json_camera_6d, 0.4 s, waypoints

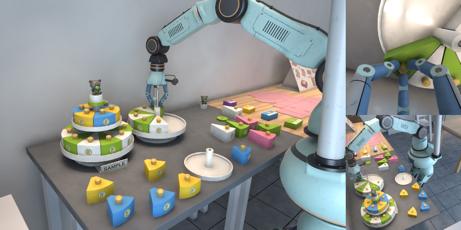R -72 -47 1145, -5 94 34, -88 12 -46, 16, tips 0 -16 146, 14 8 146, -13 8 146. Base. Camera 455, 5 -94 -34
{"arm": {"position": [-0.072, -0.047, 1.145], "rotation": [0.476, 0.316, -0.821, -0.878, 0.122, -0.463], "gripper": 0.016, "thumb": [0.000, -0.016, 0.146], "index": [0.014, 0.008, 0.146], "middle": [-0.013, 0.008, 0.146]}, "base": [0.000, 0.000, 0.000]}

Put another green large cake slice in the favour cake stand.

{"arm": {"position": [-0.072, -0.056, 1.142], "rotation": [0.476, 0.315, -0.821, -0.878, 0.122, -0.463], "gripper": 0.030, "thumb": [0.000, -0.024, 0.147], "index": [0.020, 0.012, 0.147], "middle": [-0.021, 0.012, 0.147]}, "base": [0.000, -0.001, 0.000]}
